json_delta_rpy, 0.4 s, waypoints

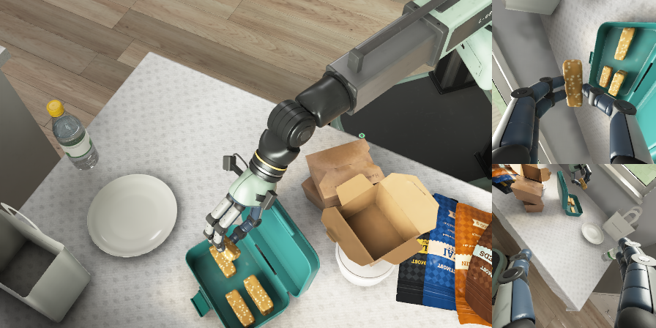R 638 -49 323, 23 79 -57, 91 4 42, 126, tips 0 -75 146, 12 74 147, -12 74 147. L 739 481 202, 61 35 -71, -70 -20 -69, 21, tips 0 19 145, 12 -20 146, -12 -18 145. Camera 746 887 1134, -8 -50 -86, -96 26 -7

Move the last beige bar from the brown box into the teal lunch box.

{"right": {"position": {"x": -0.1, "y": -0.1, "z": 0.0}, "rotation": {"roll": 0.1, "pitch": 0.0, "yaw": 0.0}}, "left": {"position": {"x": 5.1, "y": -38.3, "z": -84.1}, "rotation": {"roll": -3.4, "pitch": 19.0, "yaw": -8.5}, "grip": 0.05, "thumb": {"thumb_x": 0.0, "thumb_y": -10.6, "thumb_z": -3.6}, "index": {"index_x": 0.0, "index_y": 9.5, "index_z": -3.1}, "middle": {"middle_x": 0.0, "middle_y": 8.0, "middle_z": -2.0}}}
